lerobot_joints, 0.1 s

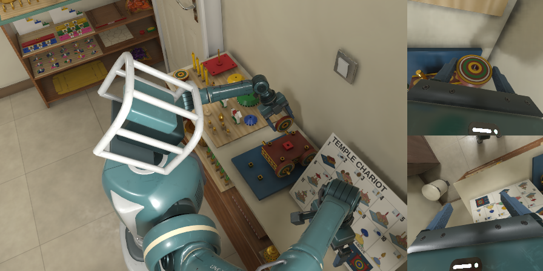R joints -22 135 28 113 -52 74 -143, 392 -277 345, 0 0 -100, 0 100 0, 110. L joints 38 44 -32 76 67 -70 -76, 582 331 85, 38 -31 -87, 93 14 35, 78. Torso joints 445. Base. Camera 60 -592 1238, 13 64 -76, 95 -30 -9
{"right_j1.pos": -22.0, "right_j2.pos": 135.0, "right_j3.pos": 28.3, "right_j4.pos": 113.0, "right_j5.pos": -51.7, "right_j6.pos": 74.1, "right_j7.pos": -142.6, "right_grip.pos": 100, "left_j1.pos": 38.5, "left_j2.pos": 44.2, "left_j3.pos": -31.9, "left_j4.pos": 75.5, "left_j5.pos": 66.9, "left_j6.pos": -69.8, "left_j7.pos": -76.1, "left_grip.pos": 71, "t1.pos": 445.3, "forward.pos": 0.0, "left.pos": 0.0, "turn_left.pos": 0.0}

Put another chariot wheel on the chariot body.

{"right_j1.pos": -22.0, "right_j2.pos": 134.9, "right_j3.pos": 28.3, "right_j4.pos": 113.0, "right_j5.pos": -51.7, "right_j6.pos": 74.1, "right_j7.pos": -142.6, "right_grip.pos": 100, "left_j1.pos": 38.4, "left_j2.pos": 44.1, "left_j3.pos": -32.0, "left_j4.pos": 75.4, "left_j5.pos": 66.6, "left_j6.pos": -69.4, "left_j7.pos": -76.0, "left_grip.pos": 63, "t1.pos": 445.4, "forward.pos": 0.0, "left.pos": 0.1, "turn_left.pos": 0.0}
